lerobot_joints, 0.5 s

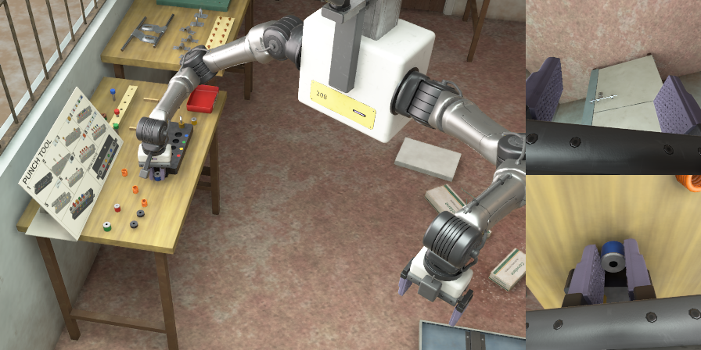R joints 2 57 -14 107 -125 89 -17, 387 -446 24, 0 0 -100, 63 -78 0, 24. L joints 123 53 -119 63 108 -98 6, 577 511 436, 0 0 -100, 0 100 0, 94. Torso joints 366. Base. Camera 1327 685 1428, -57 -44 -70, -62 78 2
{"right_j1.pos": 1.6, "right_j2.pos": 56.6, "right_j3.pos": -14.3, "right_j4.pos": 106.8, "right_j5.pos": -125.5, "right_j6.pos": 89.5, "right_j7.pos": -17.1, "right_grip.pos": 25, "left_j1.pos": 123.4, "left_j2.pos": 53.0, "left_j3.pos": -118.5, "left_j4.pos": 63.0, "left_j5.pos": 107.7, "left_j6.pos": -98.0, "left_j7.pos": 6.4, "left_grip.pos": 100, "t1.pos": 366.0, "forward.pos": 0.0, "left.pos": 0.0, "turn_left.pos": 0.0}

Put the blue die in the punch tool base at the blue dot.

{"right_j1.pos": 1.6, "right_j2.pos": 58.1, "right_j3.pos": -11.7, "right_j4.pos": 110.0, "right_j5.pos": -123.2, "right_j6.pos": 92.8, "right_j7.pos": -15.9, "right_grip.pos": 0, "left_j1.pos": 123.3, "left_j2.pos": 53.0, "left_j3.pos": -118.5, "left_j4.pos": 63.1, "left_j5.pos": 107.7, "left_j6.pos": -97.9, "left_j7.pos": 6.4, "left_grip.pos": 100, "t1.pos": 366.5, "forward.pos": -0.1, "left.pos": 0.0, "turn_left.pos": 0.0}
